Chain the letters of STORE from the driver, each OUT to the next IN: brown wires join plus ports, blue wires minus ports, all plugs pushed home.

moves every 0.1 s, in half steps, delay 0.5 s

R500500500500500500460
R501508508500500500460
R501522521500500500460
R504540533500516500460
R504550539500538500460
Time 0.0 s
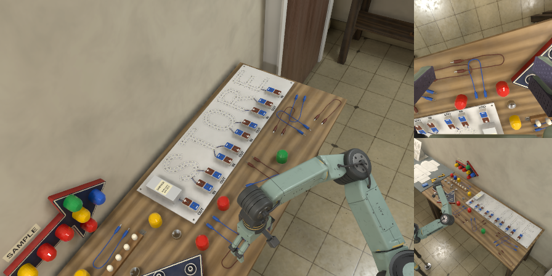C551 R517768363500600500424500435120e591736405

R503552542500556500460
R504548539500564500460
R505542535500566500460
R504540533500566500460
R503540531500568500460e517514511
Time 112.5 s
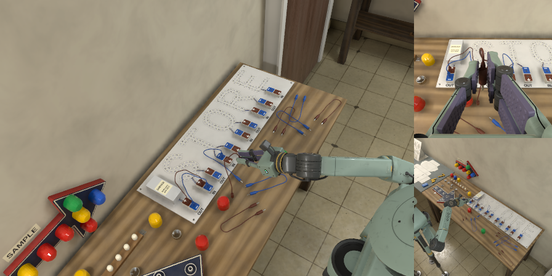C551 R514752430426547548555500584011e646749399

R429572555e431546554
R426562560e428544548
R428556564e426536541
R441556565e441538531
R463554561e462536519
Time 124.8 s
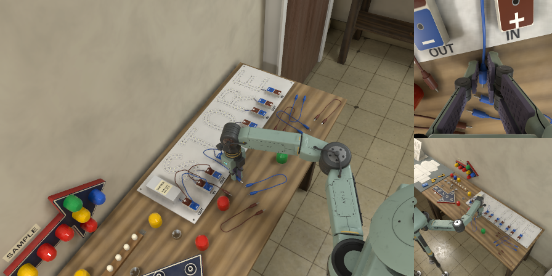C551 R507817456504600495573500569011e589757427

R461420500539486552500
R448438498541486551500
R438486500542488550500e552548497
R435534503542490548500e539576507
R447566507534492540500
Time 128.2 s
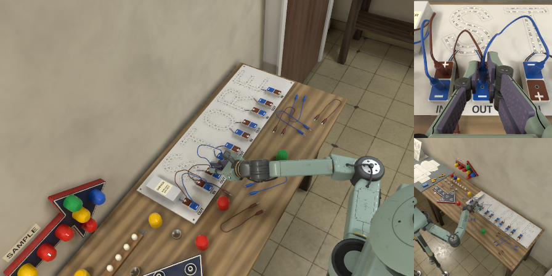C551 R486805456432559545555500584012e618773423

R496500501477514466500
R496500501481514473500
R498500501487510482494
R500500500492506490494
R500498500499502496494
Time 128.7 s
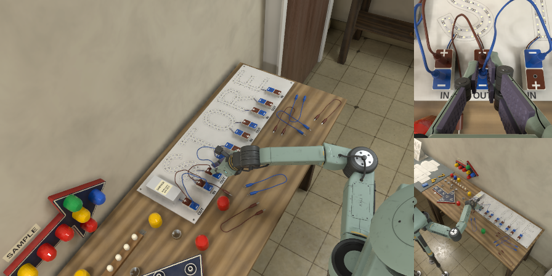C551 R488805456447578534555501583012e608760425

hold
hold
hold
hold
hold
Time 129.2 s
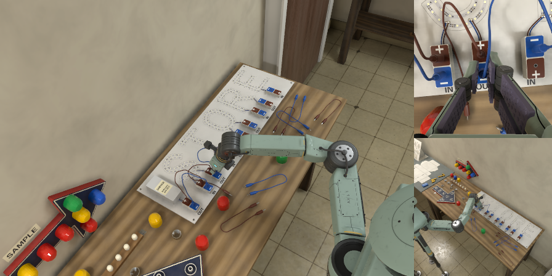C551 R487806456472593522563500578011e593753426

R500502500499500498500
R498506501
R498512501499500498500
R500518500
R500522500
R501528502
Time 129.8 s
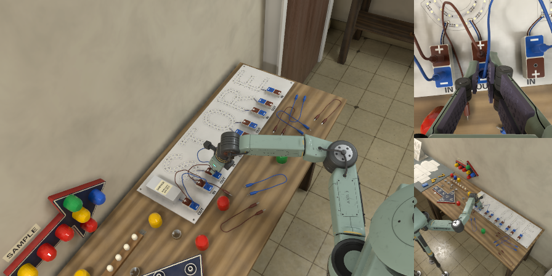C551 R487806456473593523563500578011e592753426

R501532502497500499500
R500530500
R500528500
hold
hold
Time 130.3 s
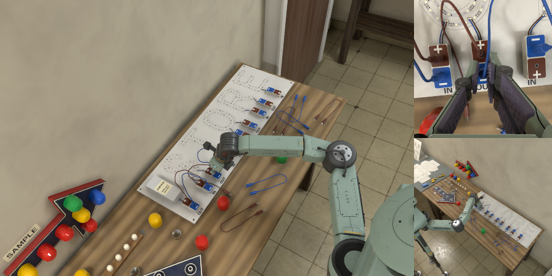C551 R487807456474594523563499578011e592754426

R500512500
R500498500
R500496500
hold
hold
R502494499500500500510
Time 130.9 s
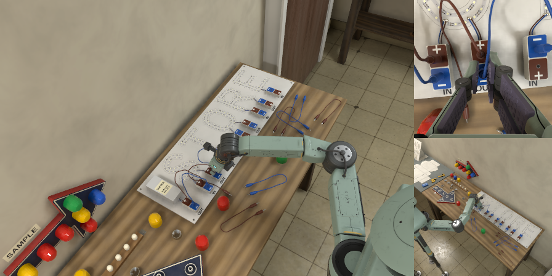C551 R487808456473594523563499578011e592754426

R502494499500500500506
hold
R500502500
R503494497
R509476490
R517466477492498490505
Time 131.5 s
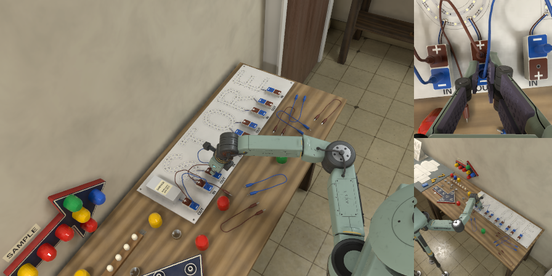C551 R487808456474594522563500578011e591754426

R525470459479494472500
R526484445471490462500
R524504440470490460500
R521518447476492471500
R514524458488496485500
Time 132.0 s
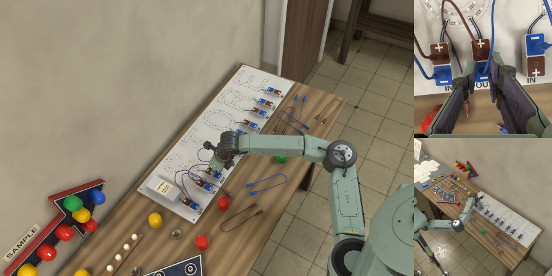C551 R488805455474594522563499578017e592752426

R508518476
R502508489
hold
hold
hold
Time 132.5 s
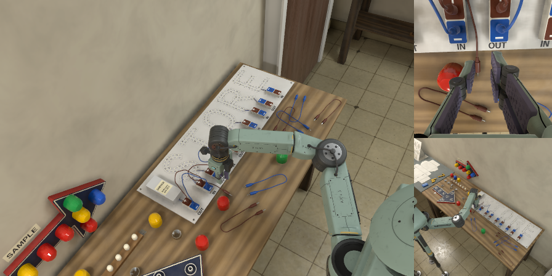C551 R494802442500600500558500582022e582749425

R500518500499500498500
R500536500496500495500
R498548501495500493500
R498548501496502495500
R500536500
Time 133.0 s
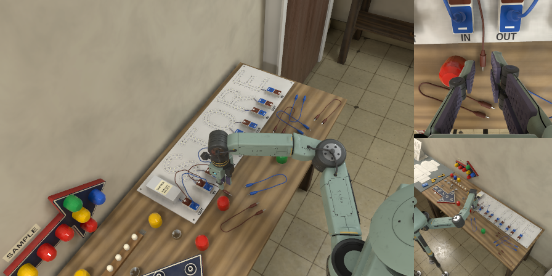C551 R495805439502600499557500582022e583749425

R501524502
R500512500
hold
R500500500
R501500502500500500488
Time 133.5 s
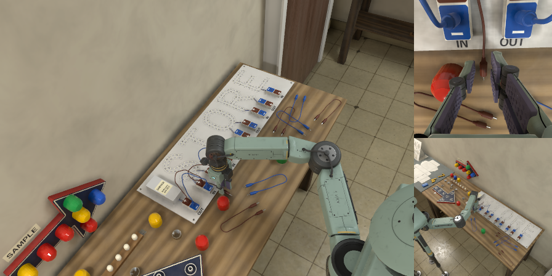C551 R495815439506600495558500582022e580753426

hold
R500500500
hold
hold
hold
R500480500
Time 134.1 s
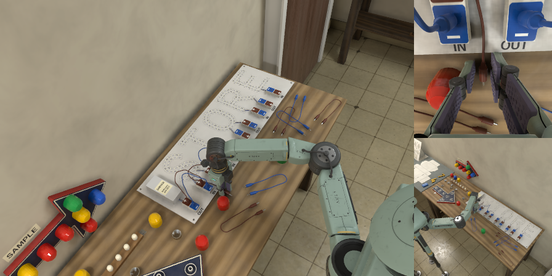C551 R495817439506600496558500582022e580755427

R501458502
R500428506505500509500
R500408513513498518500
R504400522519498529500
R506408534525498538500
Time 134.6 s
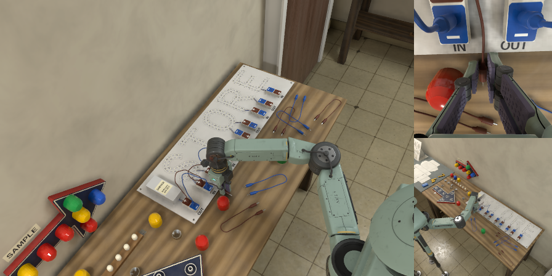C551 R495817439506600495558500582011e580755427

R512420553529498543500
R515436567530498546500
R518462581530498546500
R518490587530498544500
R512522588529500543500
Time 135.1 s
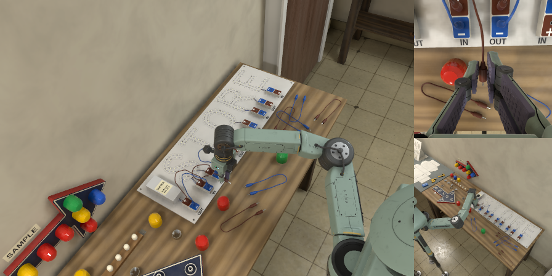C551 R495798442494600504557500582011e587746424

R504548580528500541500
R497570559523498532500
R492576535515498524500
R489564517509500514500
R493546509
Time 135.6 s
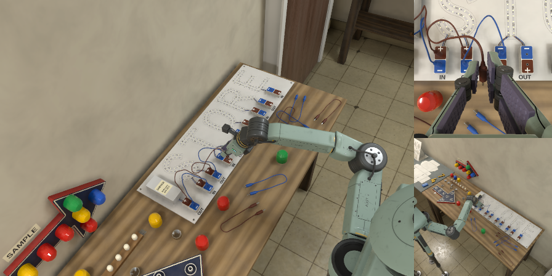C551 R499784463452582532555500583011e612751421

R494524502
hold
hold
hold
R502506499
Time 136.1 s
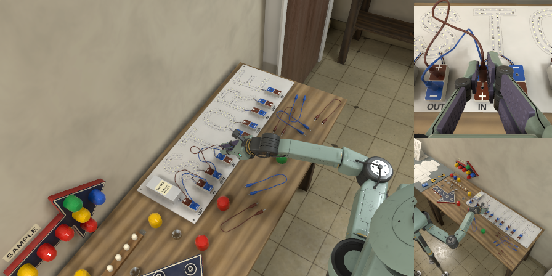C551 R498800475435563543555500584011e623772420

R504510499
R504510499
R499508498
R500508500
R500510500
hold
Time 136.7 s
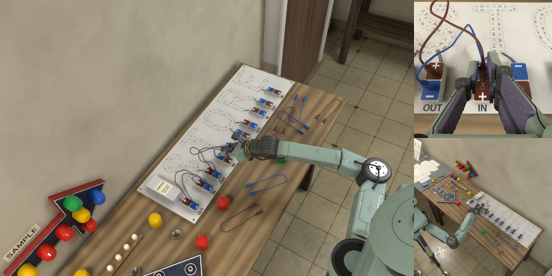C551 R498803475435563543555500584011e623773421

R502504499
R502504499
hold
hold
hold
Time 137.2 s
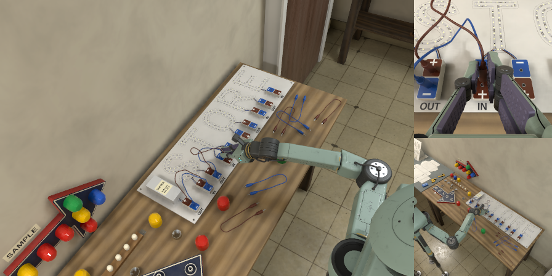C551 R498805474435563543555500584011e623775420

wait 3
R505502496496500495500
R509500495492500490500
R509502495489500483500
R507502495485500476500
R504502499480500469500
R500502500478502465500
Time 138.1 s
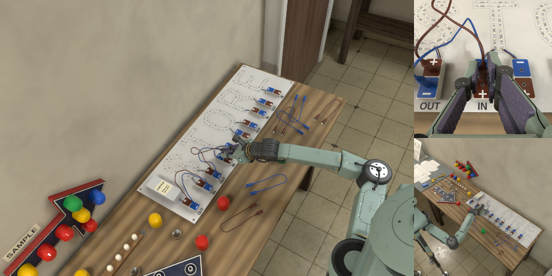C551 R498805474435563543555500584011e624775420

R496502501477508468500
R496502501478514470500
R496500501485514476500
R496500501489510483494
R498498501493506492494
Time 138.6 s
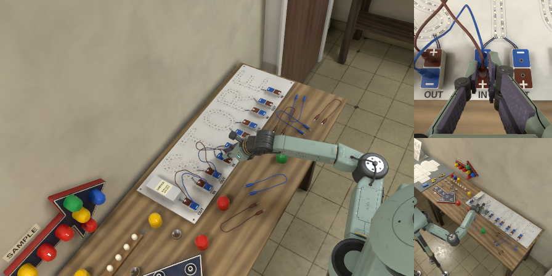C551 R500805473447578534555500584012e617766423

R500498500497502497494
hold
hold
hold
hold
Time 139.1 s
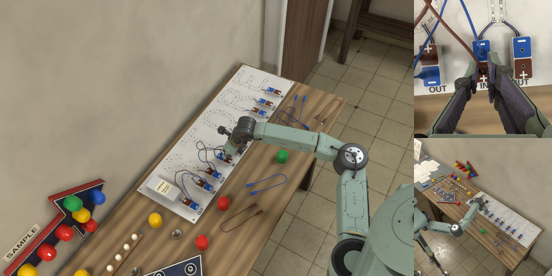C551 R499805474470592524562500579012e601757426

hold
R504500499506500504500
R505502496510500509500
R504504499
R502506499
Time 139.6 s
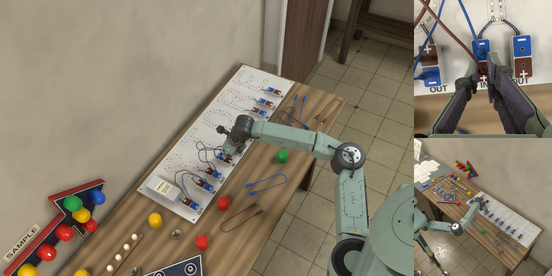C551 R499805474472593522563500578011e599757426

R500512500
R500516500
R500522500
R500528500
R502530499
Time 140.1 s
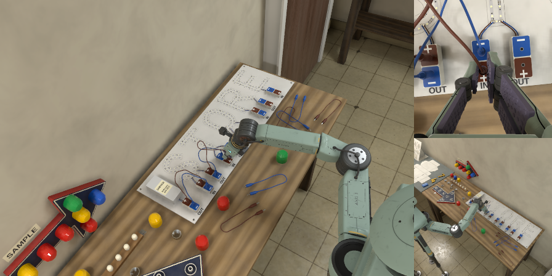C551 R500805473468591527563499578011e604757425

R502530499
hold
hold
R502514499
R502498499
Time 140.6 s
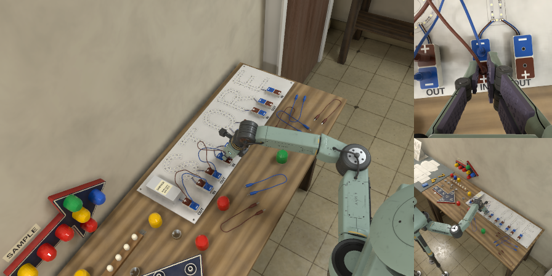C551 R499807473468591527563499578011e604758425

R502496499
hold
hold
R502496499500500500510
R502496499500500500506
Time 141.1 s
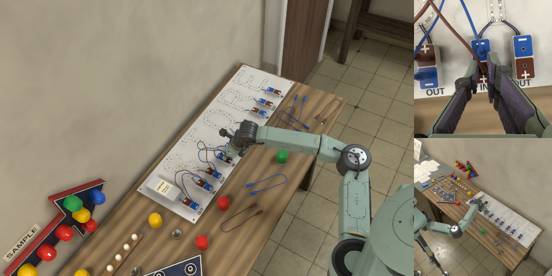C551 R499807473468591527563499578011e604758425

hold
hold
R503490497
R510472492
R516446485498502501505
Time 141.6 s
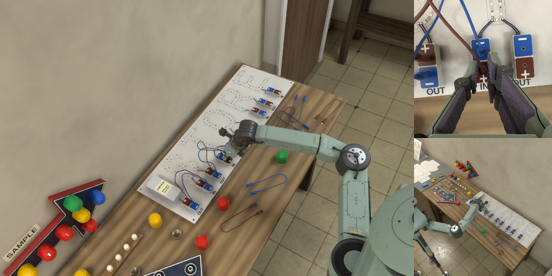C551 R500807473468591527563499578015e604758425

R522420479496506501500
R524408478492518501500
R518410480482536503500
R516420479476552505500
R517432472474560505500e487476494
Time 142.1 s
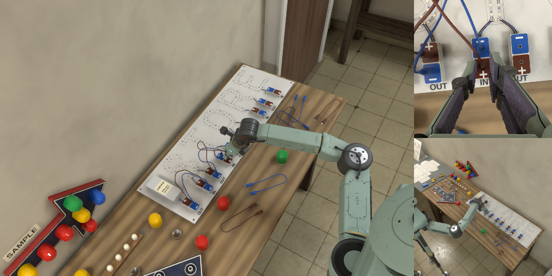C551 R501802472468591527563499577017e605756425

R523446464474562505500e494486496
R527466458474564504500e503496497
R534478453475564503500e510502498
R534488449475566503500
R535500451477566500500
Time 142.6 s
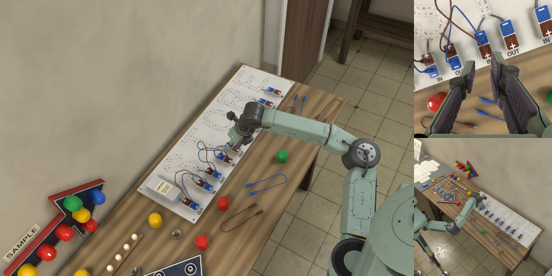C551 R507780466473593523583511554022e606744421

R535512451478566498500
R532524454480566497500
R528534460480568497500e520496490
R523546466482568496500e515522505
R520556469483566496500e512528508
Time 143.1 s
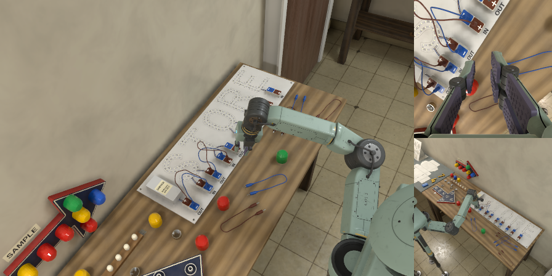C551 R515772454480597515598521494022e608742419

R518564474485566495500e510514503
R515568477486564492500e506506500
R512572481489558493500
R511574483492548495500
R508568488494534496500
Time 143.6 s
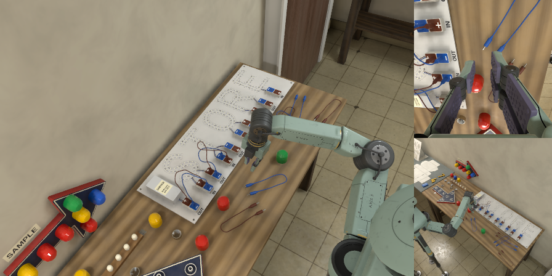C551 R522781443490599507575512435022e613741417

R503548492497516497500
R502530495
hold
hold
hold
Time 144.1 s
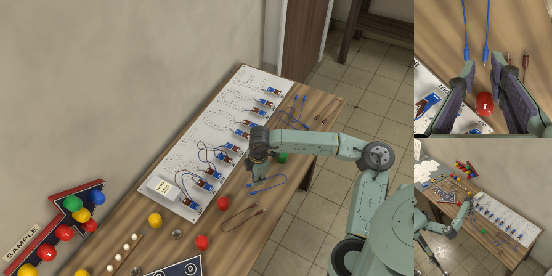C551 R526800437498600500533501406022e615744417

R501518502
R503538501
R503548501
R501546502
R500538500
